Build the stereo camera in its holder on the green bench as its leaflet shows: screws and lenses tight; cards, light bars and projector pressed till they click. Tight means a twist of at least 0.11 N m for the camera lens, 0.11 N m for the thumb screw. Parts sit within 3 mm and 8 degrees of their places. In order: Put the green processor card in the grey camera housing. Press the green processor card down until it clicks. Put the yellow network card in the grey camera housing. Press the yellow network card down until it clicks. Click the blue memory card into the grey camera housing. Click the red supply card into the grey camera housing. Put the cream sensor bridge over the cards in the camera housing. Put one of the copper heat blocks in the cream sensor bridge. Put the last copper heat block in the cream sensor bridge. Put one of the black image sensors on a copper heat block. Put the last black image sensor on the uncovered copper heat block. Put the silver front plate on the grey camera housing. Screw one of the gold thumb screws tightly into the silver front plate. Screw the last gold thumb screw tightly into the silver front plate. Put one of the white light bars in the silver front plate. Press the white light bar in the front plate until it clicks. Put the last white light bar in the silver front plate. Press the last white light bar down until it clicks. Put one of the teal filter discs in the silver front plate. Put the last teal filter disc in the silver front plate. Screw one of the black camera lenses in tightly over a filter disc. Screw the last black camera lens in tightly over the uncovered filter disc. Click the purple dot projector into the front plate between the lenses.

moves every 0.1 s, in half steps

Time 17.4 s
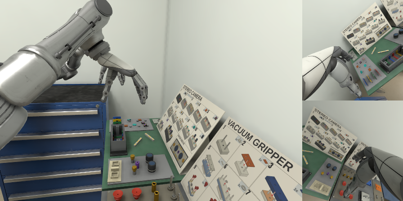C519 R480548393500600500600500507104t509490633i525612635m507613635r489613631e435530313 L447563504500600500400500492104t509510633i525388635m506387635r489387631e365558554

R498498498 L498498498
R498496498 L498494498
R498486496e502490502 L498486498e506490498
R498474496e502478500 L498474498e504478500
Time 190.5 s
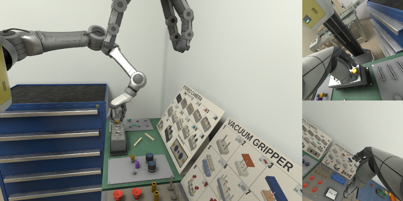C519 R498502334500600500598500518104t509490633i525612635m507613635r489613631e431491264 L461604471500600501582499557022t515469634i526430636m507430636r489457571e426505515

L496498504498386498500
L496498502498386498500e422498569
L496498500496386498500
L496498500496386498500
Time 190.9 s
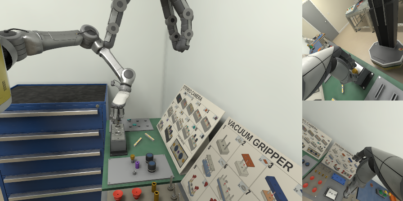C519 R497502334500600500598500518104t509490633i525612635m507613635r489613631e431491264 L461604471499600501524499597022t515469634i526430636m507430636r489457571e410505529

L496498502498386498500
L496496500500386496500
L496496498498386496500
L498496496498386496500
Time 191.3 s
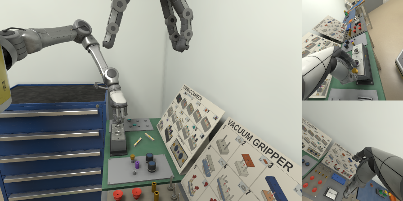C519 R497502334500600500598500518104t509490633i525612635m507613635r489613631e432491264 L461604471499600501444499583022t515469634i526430636m507430636r489457571e398498535

L500496496498386496500e525452473
L500496496500386498500e523490485
L496500502502384500500e520540499
L492504504504386500500e530572499
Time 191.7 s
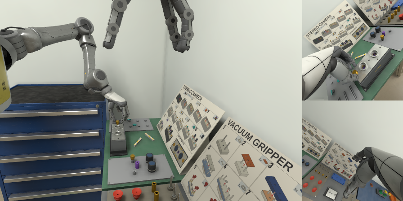C519 R498502334500600500598500518104t509490633i525612635m507613635r489613631e432491264 L462604470500600498400500502023t515469635i526430636m507430636r489457571e402495532

L492504502504386500500
L494504500504386500500
L496502498504402500500e580528443
L496502496504424500500t500498500i500502500m500501500
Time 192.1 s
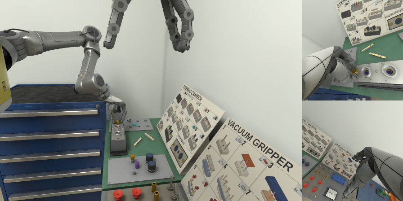C519 R498503334500600500598500518104t509490633i525612635m507613635r489613631e432491264 L461605471500600498426499433022t515469635i526430636m507430636r489457571e414506526

L496498498504452500500t501495500i500506500m500505500
L496498500t501494500i500507500m500506500
L496498502502496500500t501495500i500507500m500506500
Lt500499500i500507500m500506500
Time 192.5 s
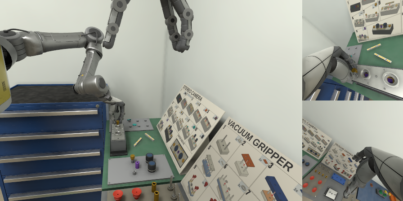C519 R497502334500600500598500518104t509490633i525612635m507613635r489613631e432491264 L461605471500600500437500423012t516465635i526437636m507436636r489457571e419507522

Li500502499m500503499
Lt501489497i498506498m500504498r500500499
Lt503478492i497510495m499508495r500500497
Lt503471488i497514494m499512494
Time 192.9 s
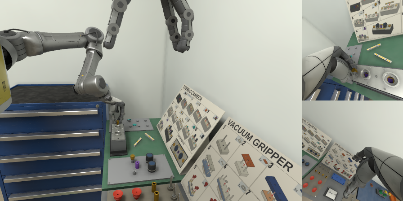C519 R498503334500600500598500518104t509490633i525612635m507613635r489613631e432491264 L461605471500600500436500423009t516463634i526439636m507438635r489457569e419507522

L498498500500518500500t503474490i498513495m499511495r500500497
L500498500500544500500t503475490r500500497e475492521
L498498502500574500500t502476491i497513495r500500497e451484538
L498498502500596498500t502479492i497510496m500509495r500500497e430478553
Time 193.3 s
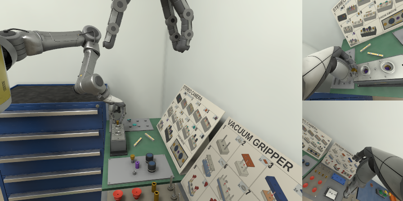C519 R497502334500600500598500518104t509490633i525612635m507613635r489613631e432491264 L461605470500600501412500453007t516462634i527440635m506438635r489457565e414506526

L498498502498610498500t502476491i496511496m500510495r500499497e410484561
L496498502498614500500t503473489i496512495m500511494r500499497
L496498502498616500500t503471488i497513494m499512494r500499497
L498498502498614500500t503472488i497514494r500499498
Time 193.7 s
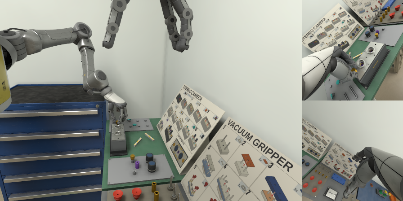C519 R497502334500600500598500518104t509490633i525612635m507613635r489613631e432491264 L461605470500600501406499534007t516462634i526439635m506438635r489455562e398502536

L498496502498614498500t503472488r500499499
L500496502498614498500t502473488r500498499
L500496502498614500500t502473489e549478468
L500496500498614502500t502473489e559502466
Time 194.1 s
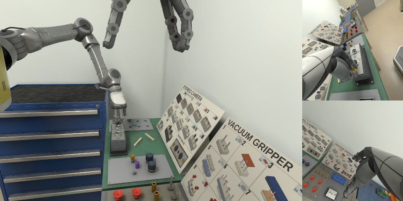C519 R497502334500600500598500518104t509490633i525612635m507613635r489613631e432491264 L461605471501600500462501592007t517462634i526439635m506438635r489453560e401496533

L500496500500614502500t502473489i497515494e559530470
L498496500502614502500t502473489
L498496500502614502500t502473489e572536453
L500496500502614502500t502473489
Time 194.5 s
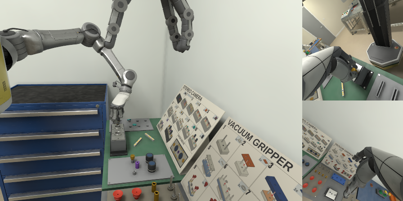C519 R498502334500600500598500518104t509490633i525612635m507613635r489613631e432491264 L461605471501600500534500594007t517462634i527439635m506438635r489453560e413502526

L498498500502614502500t502473489
L498498498502614502500t501473489m500513494
L498496498502614502500t501473489
L498498500502614502500t501473489e563492420
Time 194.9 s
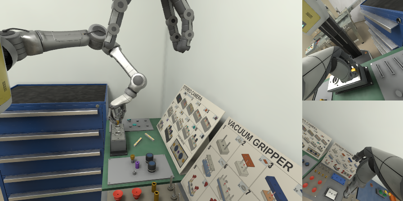C519 R498503334500600500598500518104t509490633i525612635m507613635r489613631e431491264 L461605471501600499596500528007t517462634i527440635m506438635r489453560e427504512

L498498500502614500500t501473489
L498498500504614500500t501473489
L496498500504614500500t501473489
L496498500502614500500t501473489e526464441
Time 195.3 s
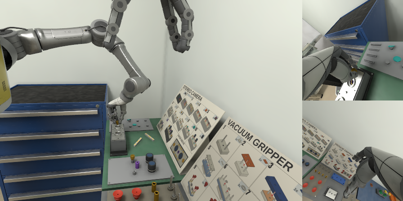C519 R498503334500600500598500518104t509490633i525612635m507613635r489613631e431491264 L461605471501600499585499448007t516462634i527440635m506438635r489453560e436499499

L496498502502614500500t501473488m500512494
L496496502502612500500t501473488
L496496502502598500500t501472488e501480486
L498498502502576500500t501472488
